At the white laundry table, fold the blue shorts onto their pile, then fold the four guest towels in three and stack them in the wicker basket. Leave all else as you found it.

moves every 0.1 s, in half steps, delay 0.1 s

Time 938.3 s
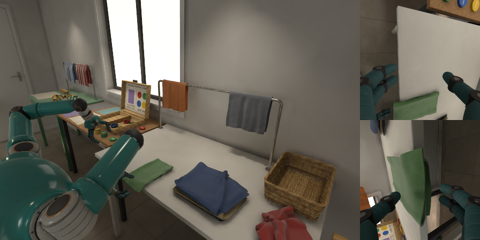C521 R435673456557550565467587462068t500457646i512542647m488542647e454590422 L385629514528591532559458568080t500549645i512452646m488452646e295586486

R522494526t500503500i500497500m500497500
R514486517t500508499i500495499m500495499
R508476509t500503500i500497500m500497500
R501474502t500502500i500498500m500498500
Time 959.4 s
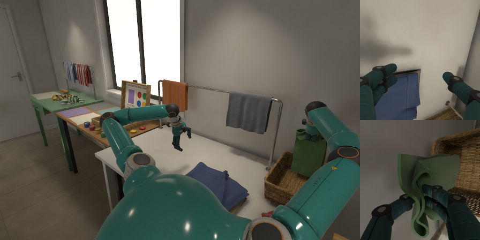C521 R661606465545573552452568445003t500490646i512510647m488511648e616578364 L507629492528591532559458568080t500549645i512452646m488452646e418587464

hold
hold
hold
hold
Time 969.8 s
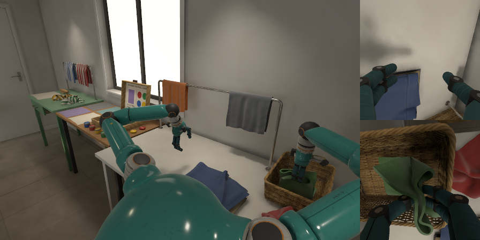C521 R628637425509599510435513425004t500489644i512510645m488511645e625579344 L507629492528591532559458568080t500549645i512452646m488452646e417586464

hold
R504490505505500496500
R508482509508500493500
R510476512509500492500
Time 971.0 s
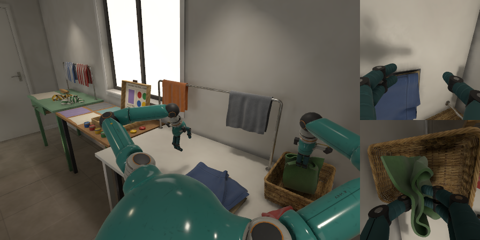C521 R636622434526592529440539430004t500488644i512510645m488510645e624576343 L507629492528591532559458568080t500549645i512452646m488452646e417586464

R526450530515500487500
R529452533515500487500
R530458535515500487500i500479490
R531466536514500488500
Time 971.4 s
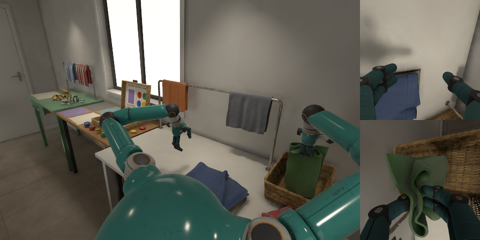C521 R642611441534586539444552435004t500488644i512509644m488510645e622573344 L507629492528591532559458568080t500549645i512452646m488452646e417587464

R533472538514500488500
R535478541512500490500
R537482542509500492500
R538486541509500492500
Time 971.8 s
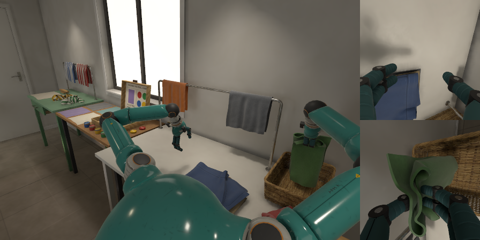C521 R650605450541579547449562440004t500488644i512509644m488509644e620573349 L507629492528591532559458568080t500549645i512452646m488452646e417587464

R535490541509500492500e489504536
R534498539e484504540
R531504536503500497500
R529508533503500497500
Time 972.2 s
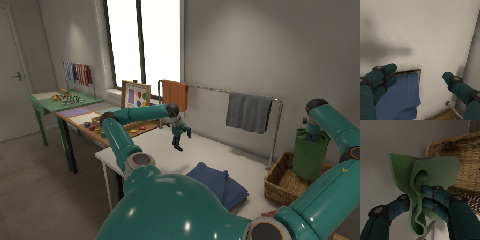C521 R658602459544574551451567444004t500487645i512508644m488509644e617575358 L507629492527591532559458568080t500549645i512452646m488452646e418587464

R527510532
R523510527
R520512523
R510508512
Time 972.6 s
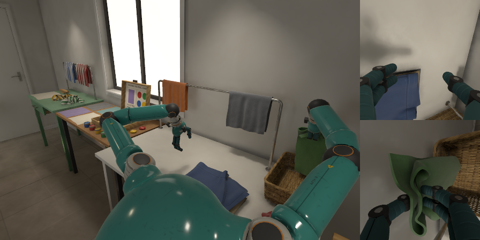C521 R664605466544574551452568444004t500487645i512508644m488509644e614579367 L507629492527591532559458568080t500549645i512452646m488452646e418586464

hold
R502498499502502499500
hold
R500500500502500499500
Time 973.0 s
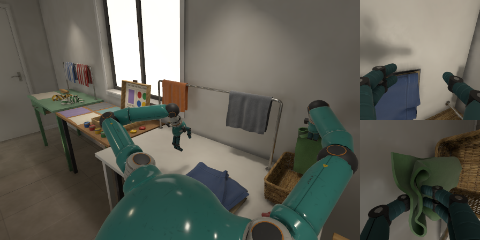C521 R665606468545573551452568445004t500487645i512508644m488509644e613580370 L507629492528591532559458568080t500549645i512452646m488452646e417586464

hold
R500500500
hold
hold
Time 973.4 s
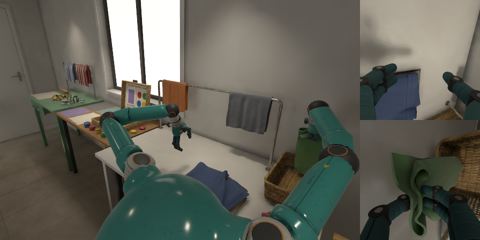C521 R665606468545573552452569445004t500487645i512508644m488509644e613580369 L507629492528591532559458568080t500549645i512452646m488452646e417586464

hold
hold
hold
hold
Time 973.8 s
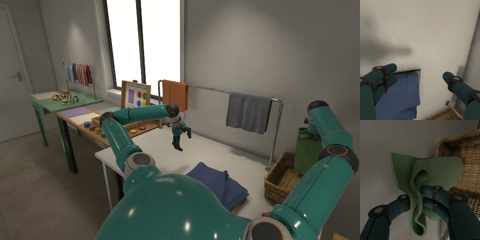C521 R665606468545573552452569445004t500487645i512508644m488509644e613580369 L507629492528591532559458568080t500549645i512452646m488452646e417586464

hold
hold
hold
hold
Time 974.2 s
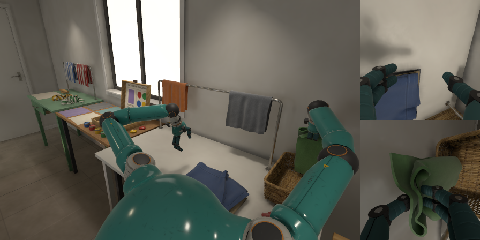C521 R665606468545573552452569445004t500487645i512508644m488509644e613580369 L507629492528591532559458568080t500549645i512452646m488452646e417586464

hold
hold
hold
hold
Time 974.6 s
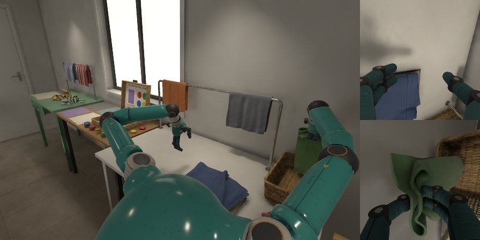C521 R665606468545573552452569445004t500487645i512508644m488509644e613580369 L507629492528591532559458568080t500549645i512452646m488452646e417586464

hold
hold
hold
hold
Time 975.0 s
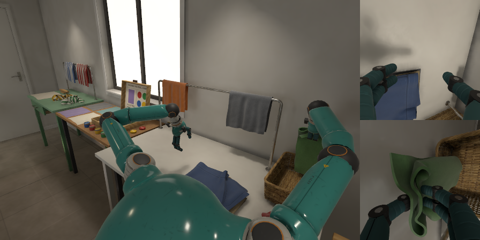C521 R665606468545573552452569445004t500487645i512508644m488509644e613580369 L507629492528591532559458568080t500549645i512452646m488452646e417586464

hold
hold
hold
R507512508
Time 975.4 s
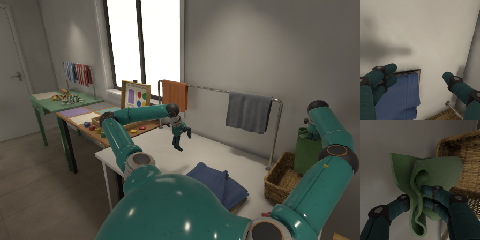C521 R665606468545573552452569445004t500487645i512508644m488509644e613580369 L507629492528591532559458568080t500549645i512452646m488452646e417586464

R510524512
R508532512498500501500
R501532504
R497534497498500501500
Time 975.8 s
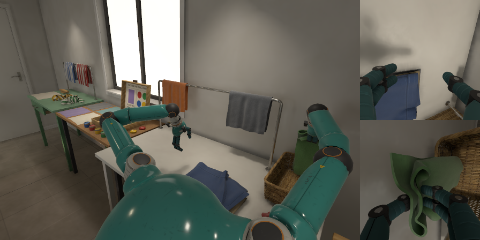C521 R667611470544574551452568444004t500487645i512508644m488509644e612583372 L507629492528591532559458568080t500549645i512452646m488452646e417587464

R495534491
R488532486498500501500
R482530479
R478528474498498501500e523492459
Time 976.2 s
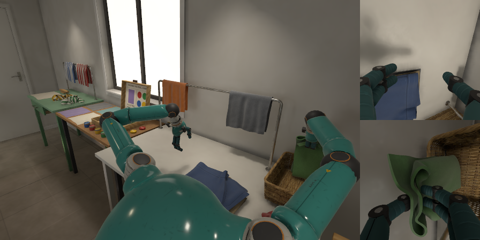C521 R665619468544575550451567444004t500487645i512508644m488509644e616585368 L507629492528591532559458568080t500549645i512452646m488452646e417586464

R475526471
R475528471498500501500
R477532473497500503500
R478534474497500503500
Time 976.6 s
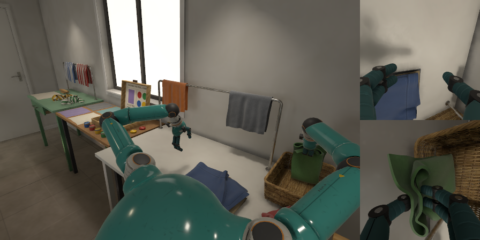C521 R659625461543575550451566443004t500487645i512508644m488509644e621583359 L507629492528591532559458568080t500549645i512452646m488452646e417586464

R478534474497500503500
R478534474497500503500
R476534476497500503500
R478534474497500503500
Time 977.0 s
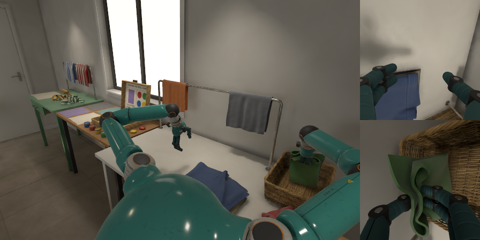C521 R654633455542577548450563441004t500488645i512509644m488509644e624584353 L507629492528591532559458568080t500549645i512452646m488452646e417586464

R478534474495500504500
R479536476495500504500e506500482
R479536476495500504500e504498486
R479534476494500505500
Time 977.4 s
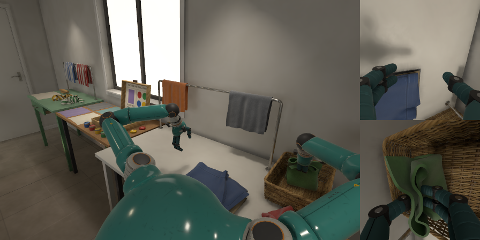C521 R649640450540580545448560439004t500488645i512509644m488509644e625585349 L507629492528591532559458568080t500549645i512452646m488452646e417586464

R478534474494500505500
R479534476494500505500
R479534476494500505500
R479532476494500505500
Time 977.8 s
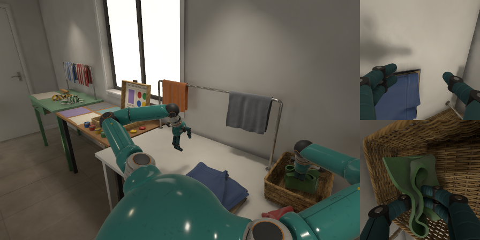C521 R644648444537583542446556437004t500488644i512509645m488509645e627586346 L507629492528591532559458568080t500549645i512452646m488452646e417587464

R480532477494500505500
R480530477492500507500
R480530477491500508500
R482528479492500509500
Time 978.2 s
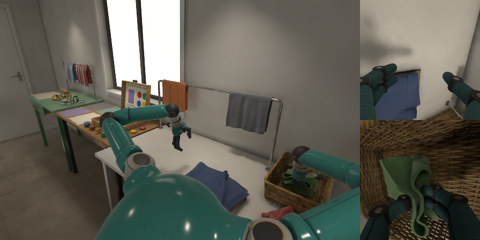C521 R640655439533587537443550434004t500488644i512509645m488509645e628588344 L507629492528591532559458568080t500549645i512452646m488452646e417587464

R482528479494500508500t500529482
R483526480492500507500
R482526482491498508500
R483524483491498508500
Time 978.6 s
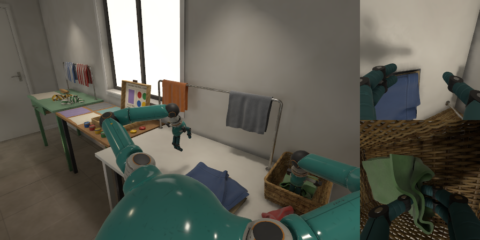C521 R636661434528591532441542432004t500488644i512509645m488510645e628590343 L507629492528591532559458568080t500549645i512452646m488452646e417587464

R487520485492500507500
R492512491
R497504497
hold
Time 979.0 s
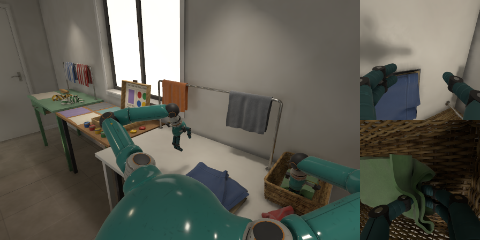C521 R633665431524593528440537430004t500488644i512509645m488510645e629591343 L507629492528591532559458568080t500549645i512452646m488452646e417587464

hold
R504496505
R508492509t500523487i500483492m500483492e497494508
R505492509t500508496i500497498m500496498e497494508
R504496507t500496501i500506501m500505501e498498507
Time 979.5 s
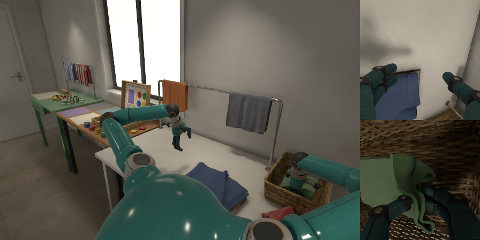C521 R634664432524593528440537430004t500488644i512509645m488510645e628590343 L507629492527591532559458568080t500549645i512452646m488452646e418587464

R505496506t500488501i500514501m500513501e498498507
R507498505t500492501i500509501m500509501
R505498503t500485501i500514501m500515501
R504496505t500495500i500504500m500505500
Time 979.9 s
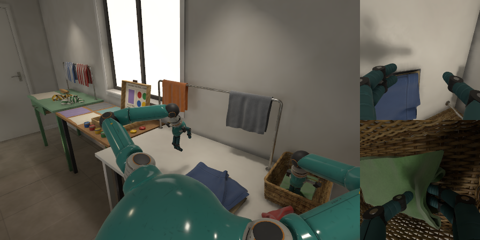C521 R635663434524593528440537430024t500479645i512520646m488520646e628590345 L507629492528591532559458568080t500549645i512452646m488452646e417587464

R502496506t500491500i500508500m500509500
R505498506t500497500i500503500m500503500
R505498506t500493500i500508500m500507500
R504498505m500505500
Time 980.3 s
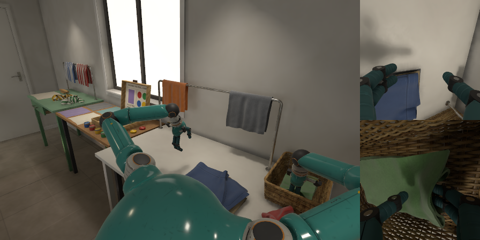C521 R636663435524593528439537430040t500471646i512528646m488528647e628590345 L507629492528591532559458568080t500549645i512452646m488452646e417587464

hold
hold
hold
hold
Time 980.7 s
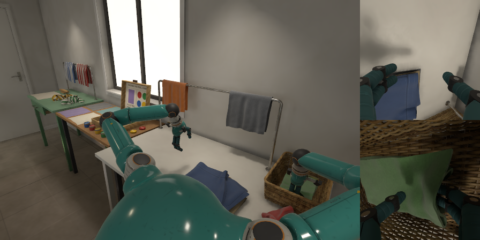C521 R637662435524593528440537430049t500466646i512533646m488533647e628590346 L507629492528591532559458568080t500549645i512452646m488452646e417587464

R499500498497500503500
R497500497495500504500
R497502497495500504500
R496502495494500505500
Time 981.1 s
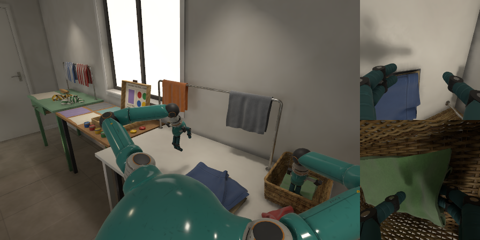C521 R636662435522594527439535429049t500466646i512533646m488533647e628590346 L507629492528591532559458568080t500549645i512452646m488452646e417587464

R496502495494500505500
R496502495494500505500
R498502494493500504500
R496500495492502507500
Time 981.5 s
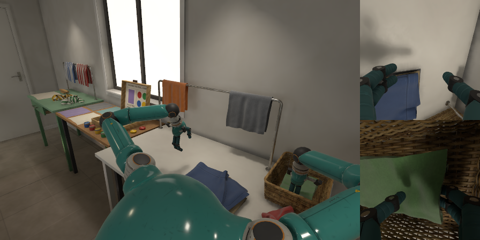C521 R635663434519596522438529427049t500466645i512533646m488533647e627590347 L507629492528591532559458568080t500549645i512452646m488452646e417587464

R496500495492502507500
R496500495494500505500
R496500495494500505500
R498498494492500507500
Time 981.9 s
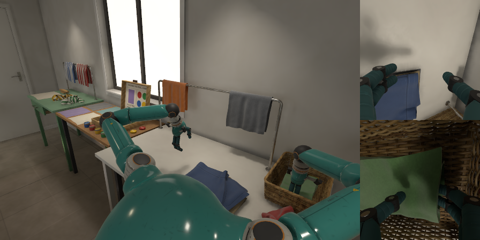C521 R634663432515597517436523426049t500466646i512533646m488533647e627591349 L507629492528591532559458568080t500549645i512452646m488452646e417587464

R496498495492500507500
R496498495494500505500
R496496495494500505500
R496492495494500505500
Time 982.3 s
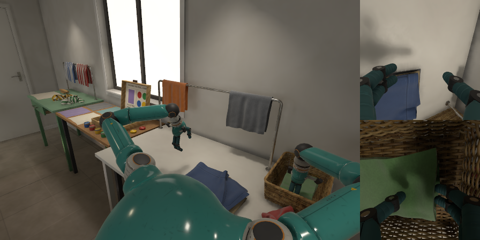C521 R634662431510599512435516425049t500466645i512533646m488533647e626591350 L507629492528591532559458568080t500549645i512452646m488452646e417587464

R496482498495500504500
R497474497497500503500
R497470497497500503500
R499470496
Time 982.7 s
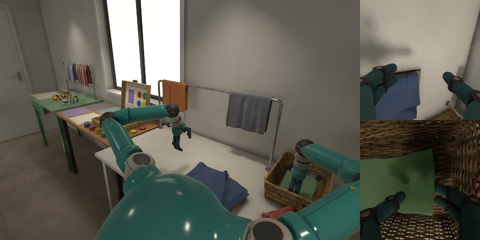C521 R633658430507599509435511425049t500466646i512533646m488533647e626590351 L507629492528591532559458568080t500549645i512452646m488452646e417587464

R499472498498500501500e494480502
R499474498e494480502
R497476500e497490500
R499478498498500501500e499496498
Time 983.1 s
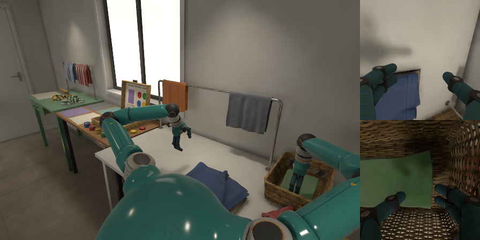C521 R632652430507599508435510425049t500466646i512533646m488533647e625586351 L507629492528591532559458568080t500549645i512452646m488452646e417586464

R499476498e496488501
R500476500e496486501
R500478500e497492500
R500478500
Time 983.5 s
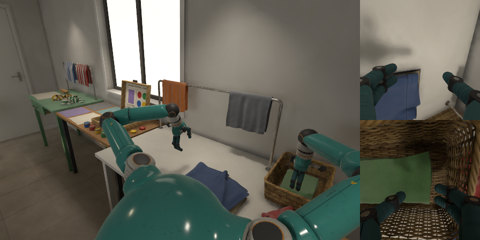C521 R632647430506600507435509425049t500466646i512533646m488533647e624584351 L507629492528591532559458568080t500549645i512452646m488452646e417587464

R499478498
R500478500498500501500
R500488500
hold
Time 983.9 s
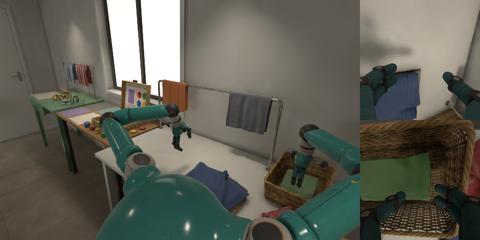C521 R632642430506600506435509425049t500466646i512533646m488533647e624583351 L507629492528591532559458568080t500549645i512452646m488452646e418587464

hold
R500482487
R501462473
R499450462498500501500
